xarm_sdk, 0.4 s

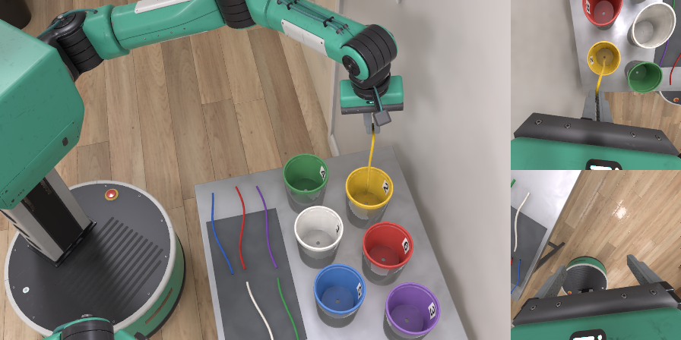R 644 -257 994, 0 0 -100, 0 -100 0, 110. L 762 377 1073, 11 7 -99, -86 -50 -13, 4. Camera 1005 -273 1996, -35 41 -84, 83 56 -7
right.set_servo_cartesian([643.7, -256.7, 994.2, 180.0, 0.1, 0.0])
right.set_gripper_position(850)
left.set_servo_cartesian([761.8, 377.3, 1072.7, -172.5, -0.1, -59.8])
left.set_gripper_position(28)

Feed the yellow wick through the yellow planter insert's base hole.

right.set_servo_cartesian([643.7, -256.6, 994.2, 180.0, 0.0, 0.0])
left.set_servo_cartesian([761.9, 377.4, 1072.7, -172.5, 0.0, -59.8])
left.set_gripper_position(0)
